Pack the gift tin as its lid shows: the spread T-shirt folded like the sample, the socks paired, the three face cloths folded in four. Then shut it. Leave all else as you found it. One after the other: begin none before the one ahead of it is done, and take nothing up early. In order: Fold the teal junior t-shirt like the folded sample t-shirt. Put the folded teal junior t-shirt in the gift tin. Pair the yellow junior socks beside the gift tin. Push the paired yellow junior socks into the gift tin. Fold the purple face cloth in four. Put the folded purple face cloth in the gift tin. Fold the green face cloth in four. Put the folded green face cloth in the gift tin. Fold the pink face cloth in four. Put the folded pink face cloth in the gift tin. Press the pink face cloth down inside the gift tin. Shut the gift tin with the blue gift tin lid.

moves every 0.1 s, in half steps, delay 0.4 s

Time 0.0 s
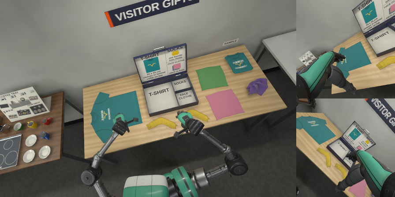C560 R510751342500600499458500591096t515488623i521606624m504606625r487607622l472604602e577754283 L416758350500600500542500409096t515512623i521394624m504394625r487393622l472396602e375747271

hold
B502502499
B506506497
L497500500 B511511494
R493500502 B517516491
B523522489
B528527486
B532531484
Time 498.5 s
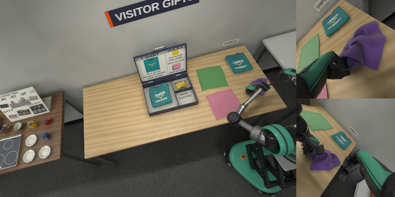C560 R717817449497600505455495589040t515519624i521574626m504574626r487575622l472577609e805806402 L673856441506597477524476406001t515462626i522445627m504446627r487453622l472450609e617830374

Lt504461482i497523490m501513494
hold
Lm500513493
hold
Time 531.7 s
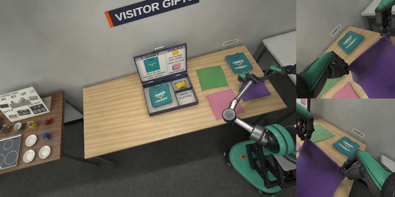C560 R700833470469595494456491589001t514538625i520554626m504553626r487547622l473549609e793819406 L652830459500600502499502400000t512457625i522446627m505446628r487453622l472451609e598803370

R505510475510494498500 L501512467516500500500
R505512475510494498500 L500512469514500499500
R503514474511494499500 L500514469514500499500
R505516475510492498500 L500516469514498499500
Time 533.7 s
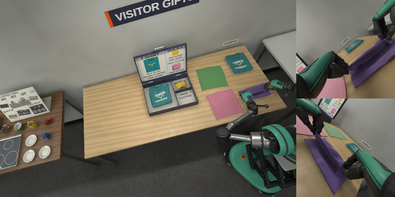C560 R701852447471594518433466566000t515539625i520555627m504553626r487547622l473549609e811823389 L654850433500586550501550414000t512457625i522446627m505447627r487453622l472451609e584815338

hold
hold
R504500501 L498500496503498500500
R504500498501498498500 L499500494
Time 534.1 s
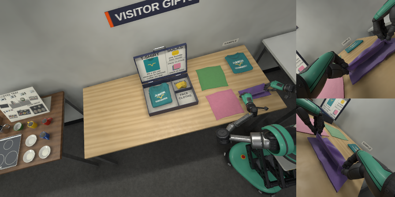C560 R702853446470594519432465565000t515539625i519555627m504553626r487547622l473549609e811824388 L654851432500585552500552415000t512457625i522446627m505447627r487453622l472451609e584816336

R505500497 L499502492504500501500
R507502495500496497500 L501502490506500499500
R506502492501496496500 L500502487506500499500
R506502492501496496500 L500502484506500499500
R508502491501496496500 L500504484506500499500
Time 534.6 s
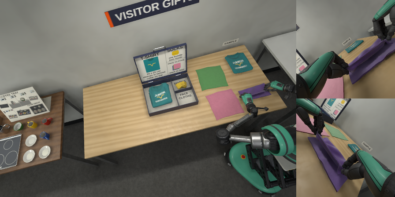C560 R702853446470594519431465564000t515539625i519555627m504553626r487547622l473549609e812823388 L654851431499584554501554416000t512457625i522446627m505447627r487453622l472451609e584816336

R508502494501496496500 L500504487507500501500
R508502494501496496500 L500504487
R508502494501496496500 L499506489506498499500
R508504494501496496500 L498506490
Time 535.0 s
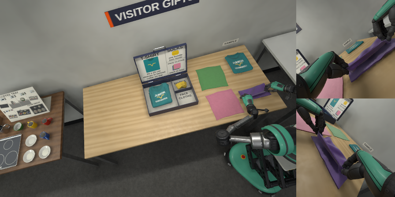C560 R702853444472594519429466562000t515539625i520555627m504553626r487547622l473549609e813822387 L655852428500582557501557418000t512457625i522446627m505447627r487453622l472451609e584817334

R507504495501496496500 L498506490503500500500
Ri500477490 L498504493503500500500
R506502499 L497504495
R504502501501500498500
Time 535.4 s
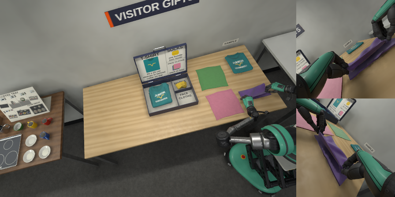C560 R703854442474595519426468559000t516539625i520556627m504553626r487547622l473549609e814821386 L655853426499580560501560420000t512457625i522446627m505447627r487453622l472451609e584818332

hold
hold
hold
R506494502500500497500 L497498500
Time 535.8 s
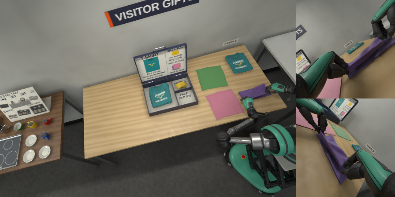C560 R704855441474595518425468558000t516539625i520556627m504553626r487547622l473549609e814821386 L655854425500579561501561421000t512457625i522446627m505447627r487453622l472451609e584818331

R509490502500498497500 L497496500497500500500
R509488502501496498500 L494494501
R509486502 L494494501497500500500
R507486501500498500500 L494494501497500500500
R507488501500498500500 L496494502
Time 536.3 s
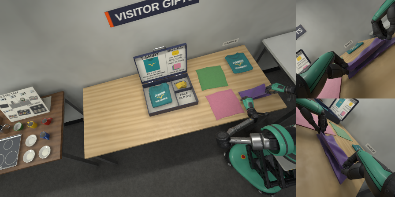C560 R704854441475595518424469557000t516539625i520556627m504553626r487547622l473549609e814820386 L656854425500580561501561420000t512457625i522446627m505447627r487453622l472451609e584818331

R506492502
L494496501
hold
hold
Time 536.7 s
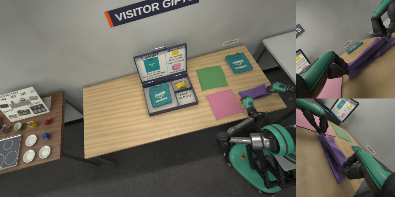C560 R705851440474595518423469555000t516540625i520556627m504553626r487547622l473549609e815818386 L655853425500581559501559419000t512457625i522446627m505447627r487453622l472451609e584817332

R505498504497500495500 L496500499
R503498505492502488500
R502498507487502481500
R502498507484502476500
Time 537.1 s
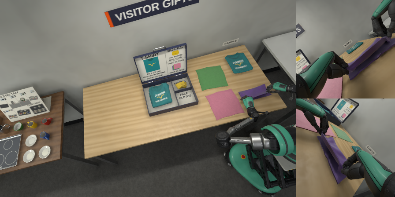C560 R705851440474595518423469555000t516540625i520556627m504553626r487547622l473549609e815818386 L655853425500581559501559419000t512457625i522446627m505447627r487453622l472451609e583817332

R501498506480502471500e460496545
R501498506479504469500
R501498506479504472500
R501498506484504476500
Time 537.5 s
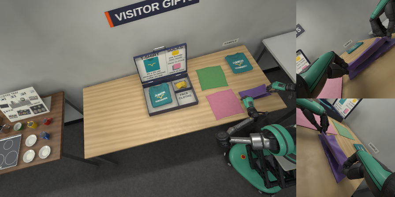C560 R705851440485598510420483558000t516540625i520556627m504553626r487547622l473549609e811819391 L655853425500581559501559419000t512457625i522446627m505447627r487453622l472451609e583817332

R502498504487502481500
R505498504492502485500
R505500504
hold
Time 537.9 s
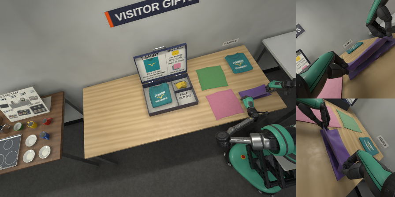C560 R705851440504600496420506560000t516540625i520555627m504553626r487547622l473549609e801819400 L655853425500581559501559419000t512457625i522446627m505447627r487453622l472451609e584817332

hold
hold
R506500502t502528487i500480492m500492496r500502500l499501500 L494498501499498502500t507469486i497521491m500510494r500498500l500498500
Rt500512494i501494497m500501498r499510501l499506501 L496498499497498500500t505487494i498508496m499501497r500490501l499493501
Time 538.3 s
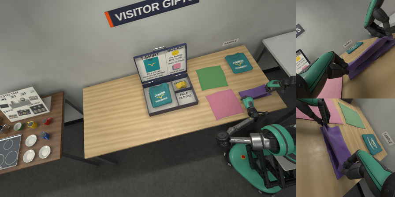C560 R705851440510599492421513560000t516540625i520555627m504553626r487547622l473549609e798818403 L655853425500581559501559419000t512457625i522446627m505447627r487453622l472451609e584817332

Rt499493499i503508500m500511499r500514500l499516501 Lt503510499i499492499m499491498r500486500l499483501
R506500502t498485500i503507498m500514500r500514500l500517500 L494498498t504513499i499487499m499491498r500485500l500482500
Rt497482501i501511498m500512500r501509499l501510499 L497498497497500500500t503517499i499485499m500487499r501491499
R501498498t499490501i500507499m500505500r500508499l501506499 L500498497t500512500i500492500m500492501r500493500l501494499
R501500498m500501500l500504500 Lt499505500i500499500m500496501r500496500
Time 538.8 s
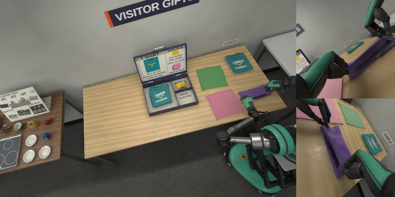C560 R705851440511599492421513560002t518541623i520559627m504557625r487556622l472556610e798818403 L655853425499581558501558419001t513459625i521443626m504443625r487444622l471444610e584817332

R501500498t500501500r500503500l500503500
Ri500499500 L501498498497500500500m500501500
R501498498
hold
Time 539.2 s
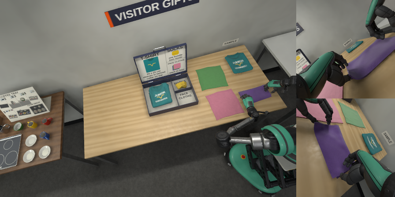C560 R706851441511599492422514561028t515525624i521568625m504568625r487567621l472568609e798818402 L655853425499582557501557418028t515475624i521431626m504432625r487433622l472431609e583816332

hold
hold
R504498495 L498496496497502500500
R509496492 L496496492496502499500
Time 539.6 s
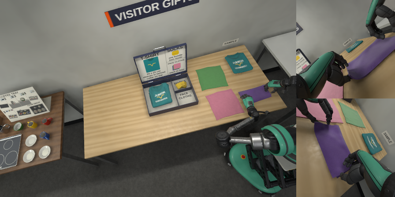C560 R706851440511599492422514560026t515526624i521567625m504567625r488568621l472570609e799818402 L655852425499583556501556417026t515474624i521433626m504433625r487433622l473431609e583816332

R513494487500502503500 L498496493
R517494486502504504500 L500498497
hold
R505498497
hold
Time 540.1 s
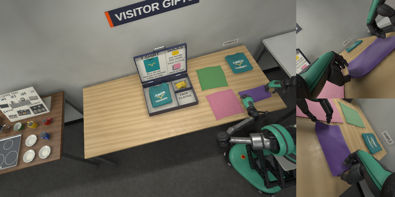C560 R707850439510599492422513561026t515526624i521567625m504567625r488568621l472570609e801818401 L654852424500584554500554416026t515474624i521433626m504433625r487433622l473431609e583815331

hold
R498500499500502500500
R498500499502504501500
R498500496502506501500
R499498494502506501500 L502500501
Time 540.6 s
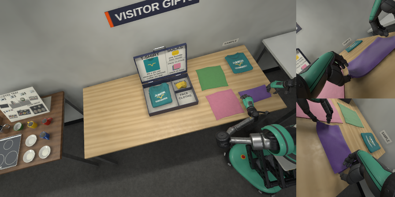C560 R709850438509599492422512562026t515526624i521567625m504567625r488568621l472570609e803817400 L654852424500584554500554416026t515474624i521433626m504433625r487433622l473431609e583815331

R499498494502508501500
R499500494503510503500
R498500493503510503500 L503500500499500502500
R498500493503510503500
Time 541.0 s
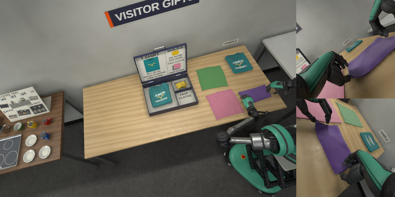C560 R709850437508599493425510565026t515526624i521567625m504567625r488568621l472570609e803817399 L654852424500584554500554416026t515474624i521433626m504433625r487433622l473431609e583815331

R498500493504510501500 L502500501
R498500493503510500500
R498498493502510501500
R498500493503510503500 L502500501498500499500
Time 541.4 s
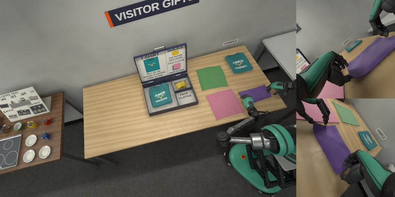C560 R708850436505600495429508570026t515526624i521567625m504567625r488568621l472570609e804818399 L655852424499584554500554416026t515474624i521433626m504433625r487433622l473431609e583815331

R501500493503510503500
R501500493503510503500
R498498493503510503500 L501500498
R498500493503508503500 L503500500
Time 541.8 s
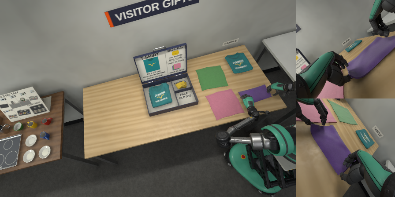C560 R708850435504600496435505576026t515526624i521567625m504567625r488568621l472570609e804819398 L655852424500585553500553415026t515474624i521433626m504433625r487433622l473431609e583815332

R498500493503508503500
R499500494502510501500 L502500501
R498500493502510501500
R498500493503510503500 L502500501
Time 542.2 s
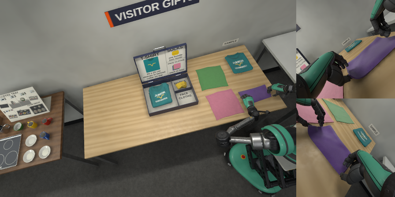C560 R707850433502600498440502580026t515526624i521567625m504567625r488568621l472570609e804819398 L655852424500585553500553415026t515474624i521433626m504433625r487433622l473431609e583816332

R498500493504510501500
R498500493504510501500 L503500500
R498502493504508501500
R498502493504508501500 L503500500
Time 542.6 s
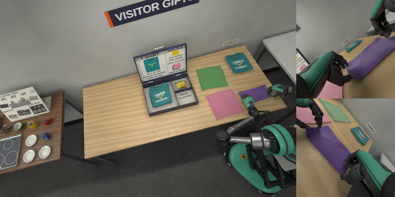C560 R707850432500600500446500584026t515526624i521567625m504567625r488568621l472570609e804820397 L656852424500585553500553415026t515474624i521433626m504433625r487433622l473431609e583816333

R498504493504510501500
R498504493503510503500 L503500500
R499504492505508504500
R501504493506508502500e499500502 L502500501
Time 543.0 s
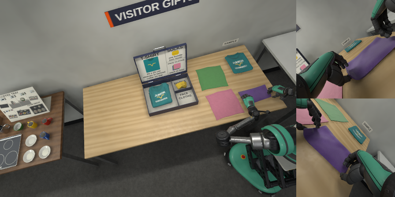C560 R707850431499600503452497588026t515526624i521567625m504567625r488568621l472570609e803821397 L656852425500585553500553415026t515474624i521433626m504433625r487433622l473431609e583816333

R499504494504510501500 L502500501
R498504493504510501500 L504498501
R498506493504508501500
R498506493504508501500 L503500500
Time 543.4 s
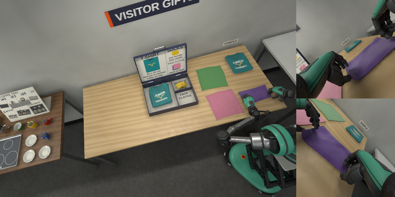C560 R706851429498600506458493590026t515526624i521567625m504567625r488568621l472570609e803823397 L656853425500585553500553415026t515474624i521433626m504433625r487433622l473431609e584817333

R498506493503510503500
R498506493503510503500 L502500501
R499506494504508501500
R499504494504506501500 L503500500
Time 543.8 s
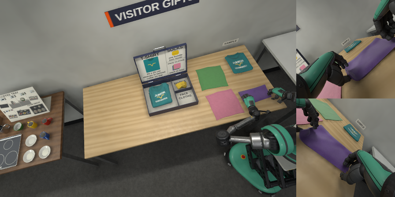C560 R706852428497599510464490593026t515526624i521567625m504567625r488568621l472570609e801824398 L657852425500585553500553415026t515474624i521433626m504433625r487433622l473431609e584818334

R500504497503504500500 L503500500
R500502497500504500500
hold
hold
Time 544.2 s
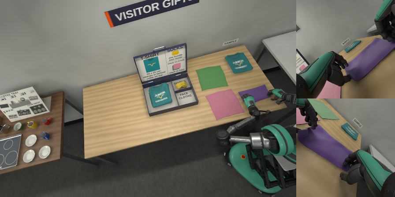C560 R706854427496599513470487595026t515526624i521567625m504567625r488568621l472570609e800826397 L657853425500585553500553415026t515474624i521433626m504433625r487433622l473431609e584818334

R500500500
hold
hold
R500504500
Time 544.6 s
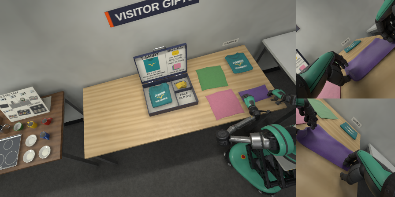C560 R706854427496599513472487595026t515526624i521567625m504567625r488568621l472570609e799827397 L657853425500585553500553415026t515474624i521433626m504433625r487433622l473431609e584818335

R500510500
R500514500
R500512500
R500512500
R501510498
R501510498
hold
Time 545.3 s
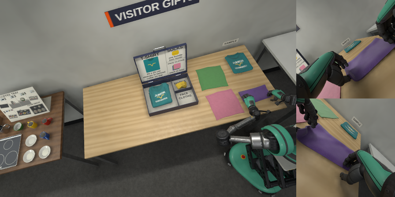C560 R706856427497599513472487595026t515526624i521567625m504567625r488568621l472570609e800827397 L657853425500585553500553415026t515474624i521433626m504433625r487433622l473431609e584818335

Rt501498501
hold
Rt501500501i500499501m500498501r500498500l500497500 Lt500498500i500504500m500503500r500503500l500503500
Rt500503500i500497500m500496500r500495500l500495500 Lt500496500i500506500m500505500r500506500l500505500
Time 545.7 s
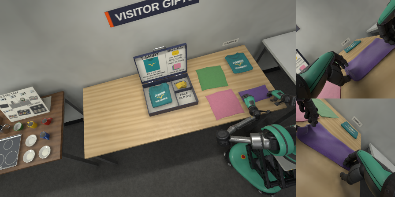C560 R706857427496599513472487595025t515528624i521567625m504567625r488568621l472570609e800828396 L657853425500585553500553415026t515474624i521433626m504433625r487433622l473431609e584818335

R500508503t500504500i500496500m500495500l500495500 Lt500496500i500506500m500505500l500505500
Ri500494500m500494500r500495500l500495500 Lt500496500i500506500m500505500r500506500l500505500
Rt501504500m500495500r500495500l500495500 Lt500496500i500506500m500505500r500506500l500505500
R500508503503500500500t501505500i500495500m500495500r500495500l500495500 Li500506500m500505500r500506500l500505500
Ri500494500m500494500r500495500l500495500 Lt500496501i500507500m500505500r500506500l500505500
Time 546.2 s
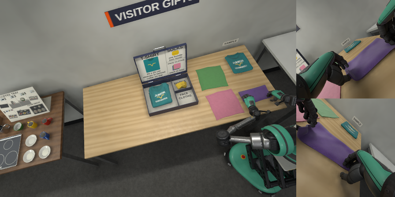C560 R706857427496599512472487595021t514528624i521564625m504564625r488564621l472565609e800828396 L658853425500585553500553415018t515471624i521438626m504437625r487437622l472435609e584818335

Rt500505500i500494500m500495500r500495500l500495500 Lt500496500i500507499m500505500r500506500l500505500
Rt500505500i500494500m500494500r500495500l500495500 Lt500495500i500507499m500505500r500506500l500505500
Rt500506500i500494500m500494500r500495500l500494500 Lt500494500i500506499m500505500r500506499l500506500
Rt500506500i500493499m500494500r500495500l501494500 Lt500494500m500506500l500506500
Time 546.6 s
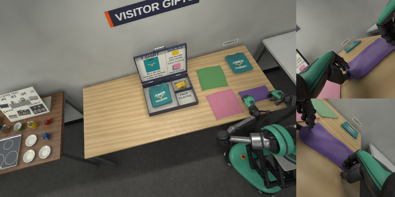C560 R705857427496599513472486595012t515531624i521558626m504557626r488558622l472559609e800828396 L658853425500585553500553415008t515467624i521445626m504443625r487445622l472441609e584818335

Rt500506499i500493498m500494499r500495500l501495500 Lt500492499m500506499r500503500l501505500
Rt500507499r500495500 Lt501489497i499506498m500503498
Lt502477492i498512495m501506497
Rt500506500 Lt504467485i497518492m501508496
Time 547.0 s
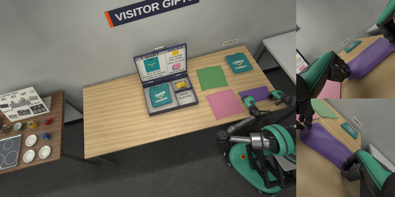C560 R705857427496599514472486595000t515536625i521551626m504551626r487552622l472552609e800828396 L657853425500585553500553415000t515464626i521450625m504449626r487452621l472448610e584818335

Rt501507500 Lt504465483i498520491m501508496
Rt501508499
Rt501509497m500498499 L502500501
Rt502520491i499490496m501494497
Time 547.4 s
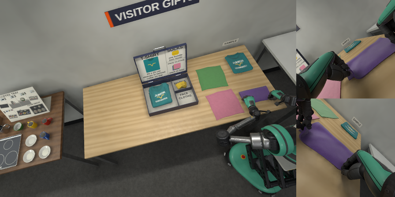C560 R705857427496599514472486595000t514539625i521549625m504548625r487547622l473549609e800828396 L657853425500585553500553415000t515461625i521450625m504453625r487453622l473451609e584818335

R502508501t504530486i498484493m501491496 Lm500505497
Rt505532483i498482492m501491495
hold
R502506501t506528485 L501498498
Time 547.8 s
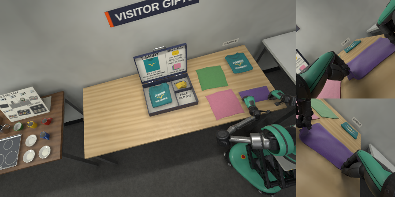C560 R705857427496599514472486595000t514542625i522550626m504548625r487547622l473549609e800828396 L658853425500585553500553415000t514459624i521451625m505455624r487453622l473451609e584818335

hold
R500506503
hold
L502500501
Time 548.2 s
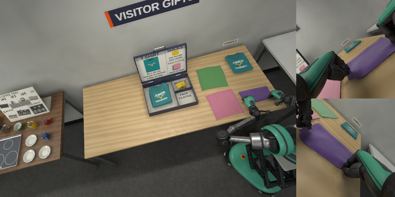C560 R705857427496599514472486595000t513546623i520550626m503546625r487547622l473549609e800828396 L658852425500585553500553415000t514459624i521451625m504455623r487453622l473451609e584818335

R502506504 L503500500
hold
hold
hold
hold
